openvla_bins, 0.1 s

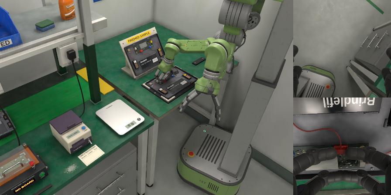R 94 -112 1605, -19 65 73, -72 41 -55, 10, tips 19 -14 131, 18 12 130, -18 6 130, -18 -4 130. L 213 62 1059, -20 92 35, -97 -23 5, 126, tips 18 74 147, 18 -74 147, -18 -74 147, -18 74 147. Base. Camera 1746, 3 -76 -65

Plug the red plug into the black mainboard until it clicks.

128 127 126 128 128 128 0 128 128 128 128 128 128 128 128 128 128 128 128 128 128 128 128 128 128 255 128 128 128 128 128 128 128 128 128 128 128 128 128 128 128
